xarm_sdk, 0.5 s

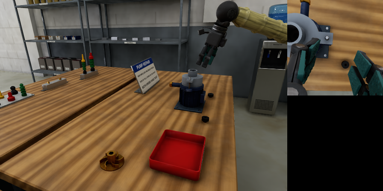R 666 -463 208, 32 -4 -95, -11 -99 1, 62. Camera 491 471 390, 46 -81 -36, -88 -48 -3
arm.set_servo_cartesian([665.7, -462.7, 208.0, 179.6, -18.9, -6.3])
arm.set_gripper_position(474)

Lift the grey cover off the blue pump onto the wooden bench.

arm.set_servo_cartesian([705.1, -379.0, 222.2, 179.4, -27.7, 5.8])
